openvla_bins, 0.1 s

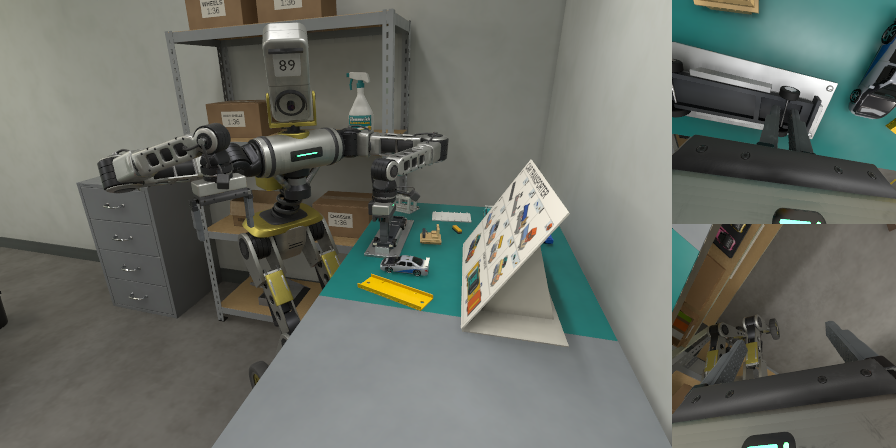R -257 10 894, 4 93 36, -80 25 -54, 110. L 145 43 1129, 5 93 36, -32 36 -88, 13. Base. Camera 1294, -4 -93 -37

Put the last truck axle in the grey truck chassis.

128 128 128 128 128 128 255 128 123 127 128 128 128 31 128 128 128
